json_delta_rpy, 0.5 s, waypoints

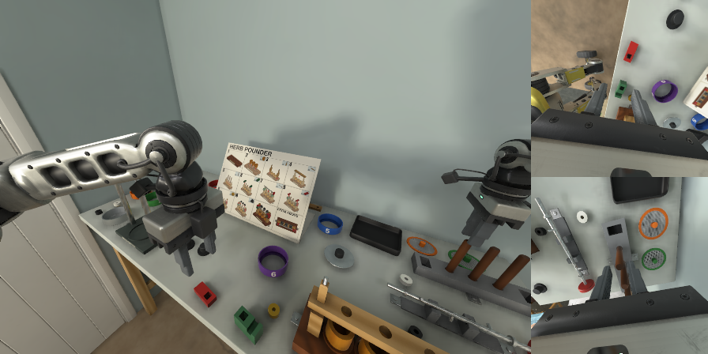R 576 -384 155, 0 0 -100, 96 -27 0, 28. L 319 200 202, 0 0 -100, 96 -27 0, 43. Base. Camera 129 24 477, 87 23 -44, 26 -97 0

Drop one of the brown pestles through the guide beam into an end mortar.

{"right": {"position": {"x": 0.4, "y": -0.4, "z": -35.9}}, "left": {"position": {"x": 0.1, "y": -0.3, "z": 0.0}}}
